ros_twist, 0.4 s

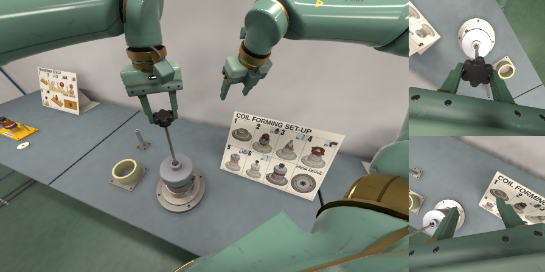R 439 -303 411, 41 -7 -91, -11 -99 3, 70. L 419 -67 410, 0 0 -100, 13 99 0, 50. Base. Camera 111 -36 617, 65 -31 -69, -44 -90 0

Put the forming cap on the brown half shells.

right_twist: {linear: {x: 0.001, y: -0.001, z: 0.009}, angular: {x: 0.00, y: 0.00, z: 0.00}}
right_gripper: {position: 0.070}
left_twist: {linear: {x: 0.001, y: 0.000, z: -0.046}, angular: {x: 0.00, y: 0.00, z: 0.24}}
left_gripper: {position: 0.046}
cmd_vel: {linear: {x: 0.000, y: 0.000}, angular: {z: 0.000}}
